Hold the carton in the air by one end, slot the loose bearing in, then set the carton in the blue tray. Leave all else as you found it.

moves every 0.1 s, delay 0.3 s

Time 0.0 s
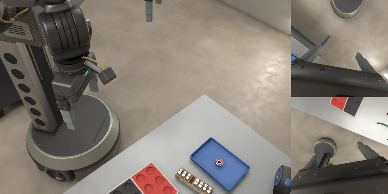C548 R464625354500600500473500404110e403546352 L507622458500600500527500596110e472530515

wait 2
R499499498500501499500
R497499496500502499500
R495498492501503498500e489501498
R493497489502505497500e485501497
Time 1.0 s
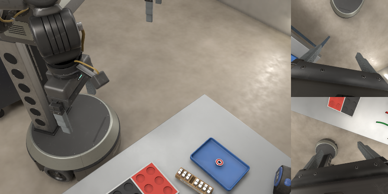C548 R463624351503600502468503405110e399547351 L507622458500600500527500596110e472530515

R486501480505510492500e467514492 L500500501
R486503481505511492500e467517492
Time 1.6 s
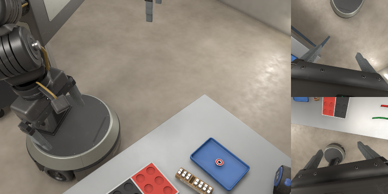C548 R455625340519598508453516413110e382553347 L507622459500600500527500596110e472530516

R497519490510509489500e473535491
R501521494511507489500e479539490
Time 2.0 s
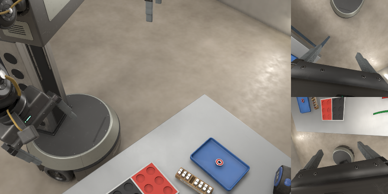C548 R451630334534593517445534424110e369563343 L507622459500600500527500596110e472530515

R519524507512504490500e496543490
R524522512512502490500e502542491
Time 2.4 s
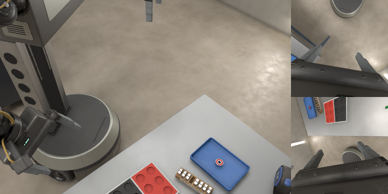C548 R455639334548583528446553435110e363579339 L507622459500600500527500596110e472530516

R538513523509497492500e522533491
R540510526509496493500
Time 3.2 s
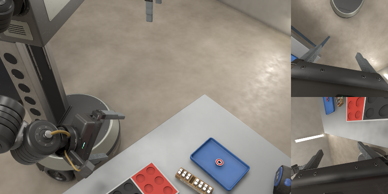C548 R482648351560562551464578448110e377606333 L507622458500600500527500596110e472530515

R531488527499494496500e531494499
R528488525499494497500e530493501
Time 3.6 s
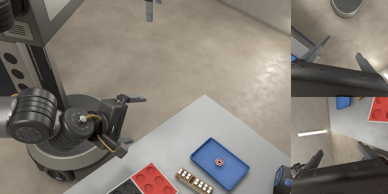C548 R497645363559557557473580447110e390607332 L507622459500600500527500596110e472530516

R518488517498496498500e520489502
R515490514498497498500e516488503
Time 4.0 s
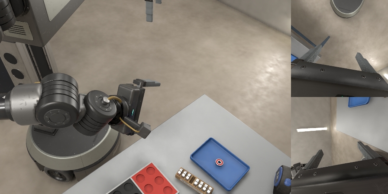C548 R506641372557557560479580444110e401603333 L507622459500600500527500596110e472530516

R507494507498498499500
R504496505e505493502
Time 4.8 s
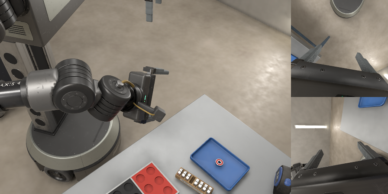C548 R512637377555558560484578440110e409598334 L507622459500600500527500596110e472530516

R506503497496500501500 L502502496497499500500
R513507492493501502483 L504504490494497500488
R523513485488501503500 L508508483490496501500
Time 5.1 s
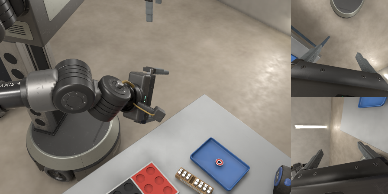C548 R512637377555558560484578440110e409598334 L507622459500600500527500596110e473530516

R531517480484501504488 L512511478487495501491
R536519477481501505500 L514513475485494500500
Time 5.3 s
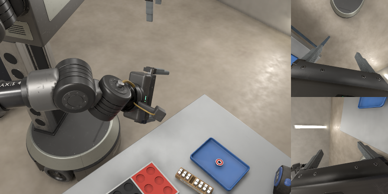C548 R513637376555559559484577438104e410598334 L507622458500600499526501596105e473530516

R536520476480502505489 L514512474485494500492
R535519476479502505500 L512511474484494500500
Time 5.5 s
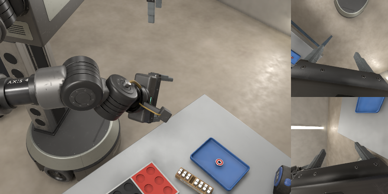C548 R516639374555564555482572433093e414596335 L509624455500600493524507597097e476532517

R534519475480502505489 L512510474484494500492
R535518475480502505500e547486530 L513511475484494500500
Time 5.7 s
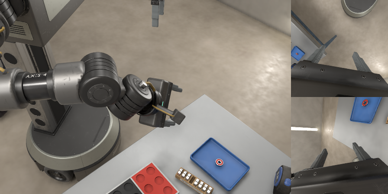C548 R521642370553569549480566427081e423594338 L511626451500599486521514597088e481535519

R536519475480502505489 L513511475485494500491
R536518474479502505500 L513511475485494500500
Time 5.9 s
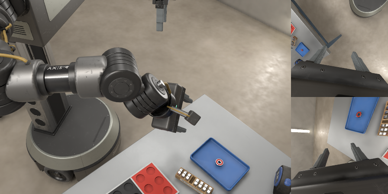C548 R530647364551579535477552418070e432591343 L514629445501596474516526595080e485538520

R535518475480502505492 L513510475485494500494
R531516477481502504500 L512510477486494500500
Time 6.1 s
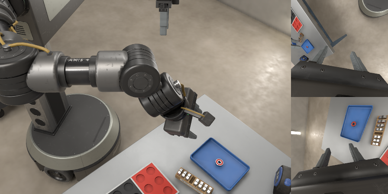C548 R537651360548584525475540412059e441589348 L516631440502593464512536593072e490541521

R528514480483502504496 L510508480487495501500
R521511483487502503500 L508506485490496500500
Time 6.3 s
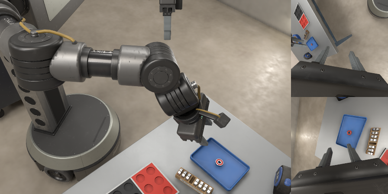C548 R544654355545588513473527408048e451587356 L519633435504589455508545589063e494545522

R516507488490501502500 L506504489492497500500
R509503493 L503502494
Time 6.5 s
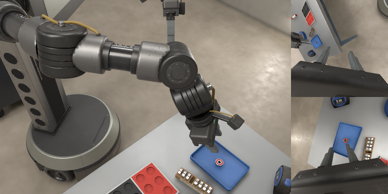C548 R549657351543590504471518406040e460588365 L521635431505586449506551586057e497550523

R504500497497500500500 L500501497498499500497
hold
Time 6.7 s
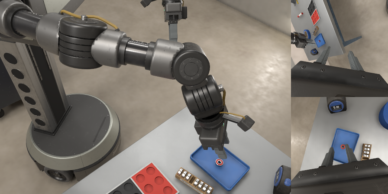C548 R555660347540591492470505405036e468591374 L523636427506580441502559581057e500553523

R500500500
hold
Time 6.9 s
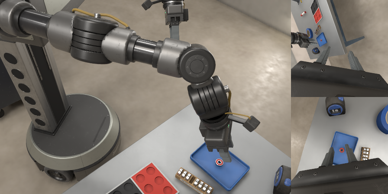C548 R557661345540591488470501405036e472594379 L524637426507578438501562578057e501555523

hold
hold
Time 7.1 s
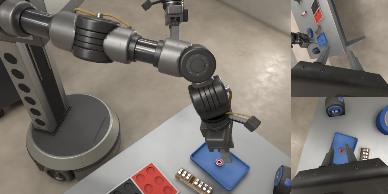C548 R557661345540591488470500405036e472594380 L524637425508578438501562578056e501555523

hold
R498505500
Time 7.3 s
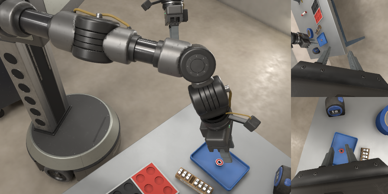C548 R557661345540591487470500405036e472594380 L524637425508578438501562578054e501555523

R497512501
R495520501
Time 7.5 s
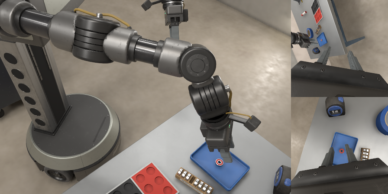C548 R557661345540591487470500405036e472594380 L524637425508578438501562578054e501555523

R494525501
R496525501
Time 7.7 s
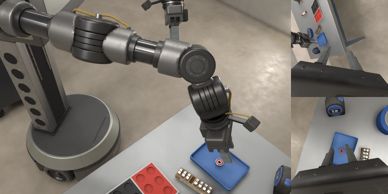C548 R557662345540591487470500405036e472594379 L524637425508578438501562578054e501555523

R498521500
R500513500
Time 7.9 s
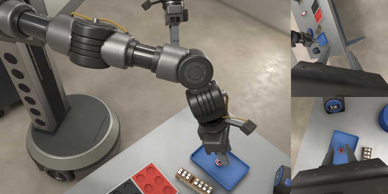C548 R556666345540591487470500405036e471595377 L524637425508578438501562578054e501555523

R500507501
R500502500
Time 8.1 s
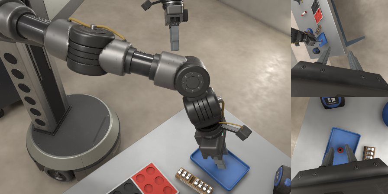C548 R555671345540591487470500405036e469598375 L524637425508578438501562578054e501555523

R499501500
R499500500500500500479
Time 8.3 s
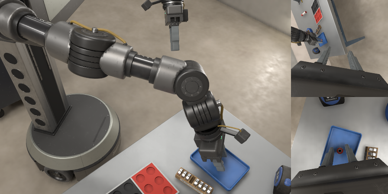C548 R555673345540591487470500405036e469600375 L524637425508578438501562578054e501555523

hold
hold
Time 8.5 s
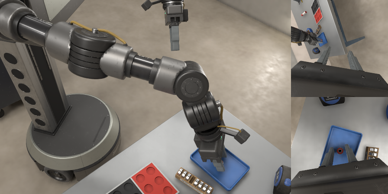C548 R555674345540591487470500405036e469600375 L524637425508578438501562578054e501555523

hold
hold
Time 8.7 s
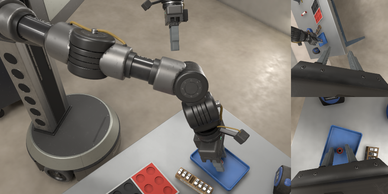C548 R555674345540591487470500405036e469600374 L524637425508578438501562578054e501555523

hold
R500500500500500500492
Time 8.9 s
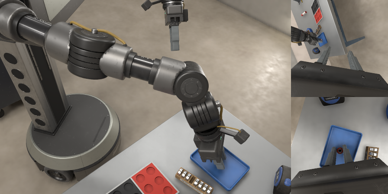C548 R555674346540591487470500405021e469600374 L524637425508578438501562578054e501555523

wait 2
R500487500 L503502494496499500495
R500475502 L507506487492497500485
R497463513504501501500 L511510480487495500500
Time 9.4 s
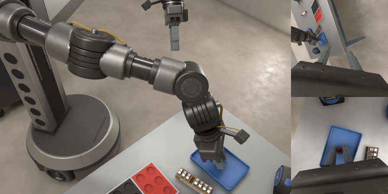C548 R555674345540591487470500405021e469600374 L524637425508578438501562578054e501555523

R493463527508502503500e494470497 L514512476484494500489
R490470542512503504500 L516513474482494500500
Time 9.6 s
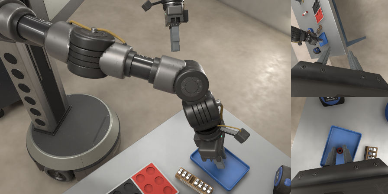C548 R555671345540591487470500405021e469600374 L525638424508576436500565576047e501556523

R487481554515503505500 L516514472481493500490
R486491560517503505500 L517515470482493500500
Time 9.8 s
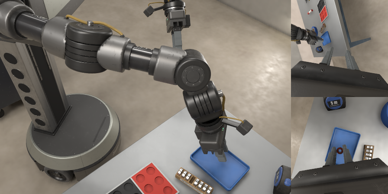C548 R555664348539591490469503405021e469595374 L527640420511570429497571570032e504560523

R485494559518503505500 L517517466483493500500
R486496553517503505500 L515517464487495500500
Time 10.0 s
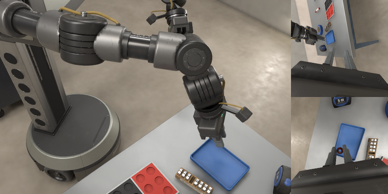C548 R553659357537593496467509406021e467589373 L530642414514561422495579561022e507567523

R488497546514503504500 L511516466492497500500
R491497536511502504500e498499498 L507512473
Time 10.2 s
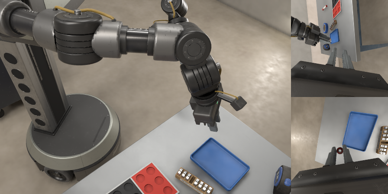C548 R550657369534594506464519409021e465587371 L534645408518551416492586551019e510576521

R493497527508501503500 L504509480498500500497
R496498515505501501500 L501505489499500500497
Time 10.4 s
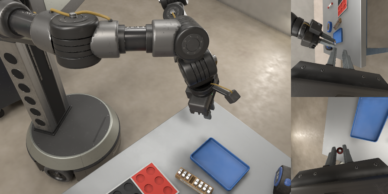C548 R547656379531594515462527412021e464587370 L537649401520545413490589544019e511585517

hold
hold
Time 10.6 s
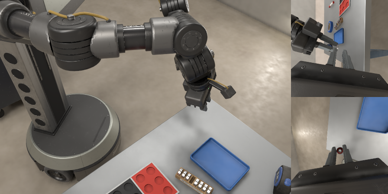C548 R546655385529593521460532414021e464588369 L538651396521543412490590542019e510591512

R500500500
hold
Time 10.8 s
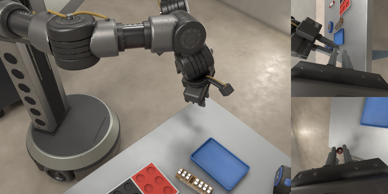C548 R545655388529593523459534416021e463587368 L539652394520543412490590541016e509594510

hold
hold
L501501497
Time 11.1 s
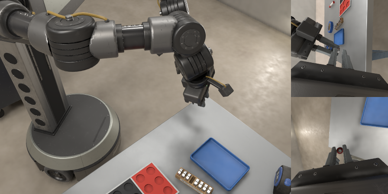C548 R545655388529593524459535416021e463588368 L538652394521543412490590541016e509594510

L502503493
L502506489
L503506487
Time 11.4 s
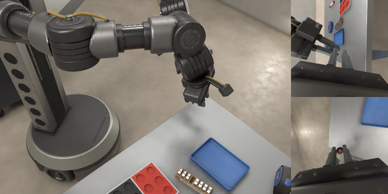C548 R545655388529593524459535416021e463588368 L538652394521543412490590541016e509594510

L502505489
L502503493
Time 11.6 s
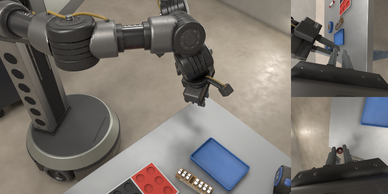C548 R545655388529593524459535416021e463588368 L539653393521543412490590541016e509595509

hold
hold
